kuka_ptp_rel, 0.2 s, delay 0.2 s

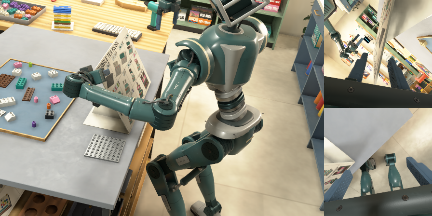R joints 116 26 -91 98 -66 97 -106, 411 -67 249, 0 0 -100, 0 -100 0, 110. L joints 104 119 -96 92 -21 96 -54, 252 478 235, 37 -89 -26, 74 45 -49, 41. Torso joints 316. Base. Camera -687 1328 979, 49 -66 -57, -74 -66 13

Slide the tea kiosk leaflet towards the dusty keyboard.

; hold
